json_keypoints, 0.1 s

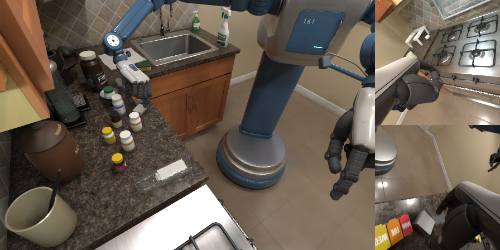R 511 -752 58, 34 -4 -94, 14 99 1, 39, tips 21 25 177, 21 107 178, 9 62 105, -14 57 94, -30 56 85. L 826 -49 240, 0 0 -100, -100 0 0, 0, tips 47 -111 134, 41 -156 172, 8 -57 91, -14 -53 83, -31 -53 77. Camera 1181 -356 642, -69 -15 -70, -23 97 2
{"right": {"points": [469.9, -748.2, 171.3, 506.6, -781.4, 58.1, 514.8, -723.5, 58.9], "thumb": [20.8, 24.8, 177.2], "index": [21.5, 107.5, 178.4], "middle": [8.7, 61.8, 105.2], "ring": [-13.9, 56.9, 94.1], "little": [-30.5, 55.7, 85.0]}, "left": {"points": [826.2, -49.6, 360.4, 815.8, -49.4, 240.4, 835.8, -49.4, 240.3], "thumb": [46.6, -110.8, 134.4], "index": [40.8, -156.2, 172.0], "middle": [7.5, -57.1, 91.0], "ring": [-13.7, -53.3, 83.0], "little": [-31.4, -52.9, 77.0]}}

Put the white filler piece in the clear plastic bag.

{"right": {"points": [459.3, -745.3, 147.2, 496.2, -777.9, 33.9, 504.2, -720.1, 34.9], "thumb": [21.2, 25.3, 177.0], "index": [21.3, 107.7, 178.4], "middle": [8.6, 61.8, 105.1], "ring": [-14.7, 57.1, 93.9], "little": [-30.1, 55.3, 84.8]}, "left": {"points": [825.5, -49.4, 360.9, 815.2, -49.1, 240.9, 835.2, -49.1, 240.8], "thumb": [46.6, -110.6, 134.4], "index": [40.8, -156.0, 172.1], "middle": [7.5, -56.3, 91.6], "ring": [-13.8, -53.4, 82.8], "little": [-31.2, -52.9, 77.7]}}
